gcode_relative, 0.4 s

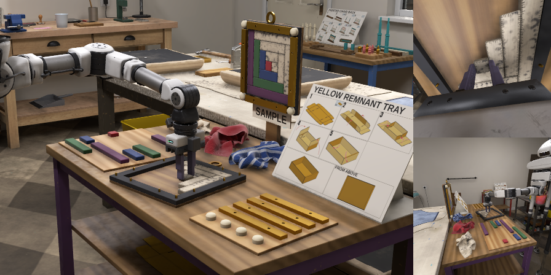R 691 -275 35, 0 0 -100, 98 20 0, 31. Base. Camera -234 -1726 642, 54 79 -28, 83 -57 0

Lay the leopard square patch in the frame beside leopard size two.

G91 G1 X0.0 Y0.0 Z0.0 A0.0 B0.0 C0.0 S45.5
